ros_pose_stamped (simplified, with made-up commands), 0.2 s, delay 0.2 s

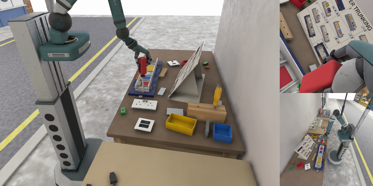R 476 102 199, 0 -2 -100, 97 23 -1, 35, tips 6 20 123, 25 66 125, 8 73 125. Base. Camera 551 -992 688, -8 84 -54, 100 7 -3
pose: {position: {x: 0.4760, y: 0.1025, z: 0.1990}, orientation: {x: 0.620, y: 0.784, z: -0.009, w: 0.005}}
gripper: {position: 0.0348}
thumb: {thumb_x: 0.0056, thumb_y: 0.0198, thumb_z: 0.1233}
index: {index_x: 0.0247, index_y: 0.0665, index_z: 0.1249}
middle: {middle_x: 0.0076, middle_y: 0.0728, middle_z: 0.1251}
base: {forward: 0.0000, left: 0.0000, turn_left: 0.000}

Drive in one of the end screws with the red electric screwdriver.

pose: {position: {x: 0.4695, y: 0.1178, z: 0.1994}, orientation: {x: 0.539, y: 0.840, z: -0.045, w: 0.046}}
gripper: {position: 0.0205}
thumb: {thumb_x: 0.0258, thumb_y: 0.0618, thumb_z: 0.1072}
index: {index_x: 0.0216, index_y: 0.0491, index_z: 0.1191}
middle: {middle_x: 0.0051, middle_y: 0.0501, middle_z: 0.1169}
base: {forward: 0.0001, left: 0.0000, turn_left: 0.000}
